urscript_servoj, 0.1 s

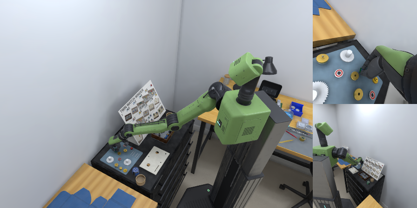R joints 37 12 47 -49 16, 675 -303 905, 0 0 -100, 94 -34 0, 0, tips 15 36 124, 17 54 126, 6 44 70, -10 41 62. Torso joints 856. Base. Camera 647 679 2147, -19 -73 -66, -97 24 2
servoj([0.6502, 0.2040, 0.8282, -0.8627, 0.2743])
rq_move(255)
set_thumb([0.015, 0.036, 0.124])
set_index([0.017, 0.054, 0.126])
set_middle([0.006, 0.044, 0.070])
set_ring([-0.010, 0.041, 0.062])
set_torso([0.856])
set_base([0.000, 0.000, 0.0000])

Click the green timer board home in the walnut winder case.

servoj([0.6496, 0.2043, 0.8325, -0.8665, 0.2745])
set_thumb([0.016, 0.045, 0.121])
set_index([0.018, 0.045, 0.123])
set_middle([0.006, 0.044, 0.067])
set_ring([-0.010, 0.041, 0.060])
set_base([0.000, 0.000, -0.0001])
